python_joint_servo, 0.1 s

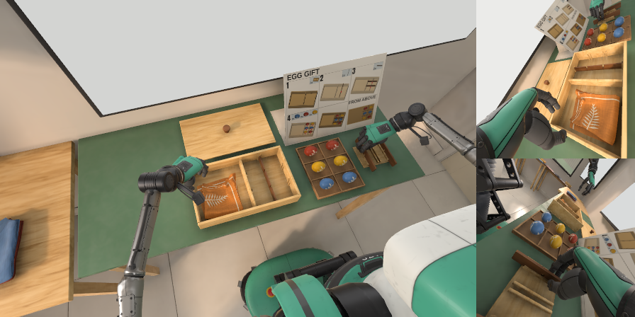R joints 55 60 -59 67 119 -76 -95, 491 -342 31, 1 11 -99, 4 99 11, 7, tips 15 35 124, 24 58 126, 6 57 125, -10 40 66, -22 39 60. L joints 56 83 -50 105 102 -57 -29, 481 338 172, 0 0 -100, -72 70 1, 42, tips 15 -18 124, 24 -75 125, 7 -75 125, -10 -40 66, -21 -39 60. Torso joints 255. Base. Camera 157 303 909, 44 -14 -89, -28 -96 1
right.servo_j([0.960, 1.043, -1.023, 1.176, 2.070, -1.332, -1.657])
right.gripper.move(0.007)
right.move_thumb(0.015, 0.035, 0.124)
right.move_index(0.024, 0.058, 0.126)
right.move_middle(0.006, 0.057, 0.125)
right.move_ring(-0.010, 0.040, 0.066)
right.move_little(-0.022, 0.039, 0.060)
left.servo_j([0.970, 1.445, -0.880, 1.833, 1.774, -0.993, -0.497])
left.gripper.move(0.042)
left.move_thumb(0.015, -0.018, 0.124)
left.move_index(0.024, -0.075, 0.125)
left.move_middle(0.007, -0.075, 0.125)
left.move_ring(-0.010, -0.040, 0.066)
left.move_little(-0.021, -0.039, 0.060)
torso.move(0.255)
base.move(0.000, 0.000, 0.000)

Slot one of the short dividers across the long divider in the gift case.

right.gripper.move(0.000)
right.move_thumb(0.015, 0.039, 0.124)
right.move_index(0.024, 0.052, 0.126)
right.move_middle(0.006, 0.052, 0.125)
right.move_ring(-0.010, 0.040, 0.065)
right.move_little(-0.021, 0.039, 0.060)
